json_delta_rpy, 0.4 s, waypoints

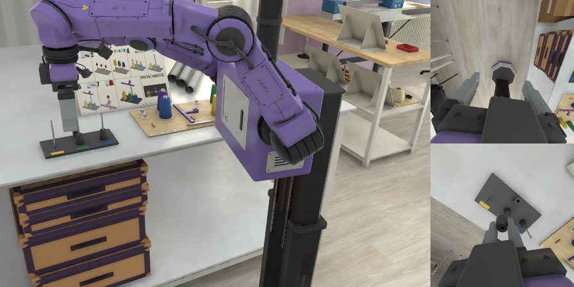R 572 -497 1065, 6 -5 -100, -51 -86 1, 25. L 555 115 1287, 0 0 -100, 0 -100 0, 94. Base. Camera 532 1013 1689, -29 -83 -48, -95 31 4

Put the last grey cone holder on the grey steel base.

{"right": {"position": {"x": 60.3, "y": 11.2, "z": -10.5}, "rotation": {"roll": 0.3, "pitch": -0.7, "yaw": 1.5}, "grip": 0.00}, "left": {"position": {"x": 0.0, "y": -0.1, "z": 0.2}, "rotation": {"roll": 0.0, "pitch": 0.1, "yaw": 0.0}}}
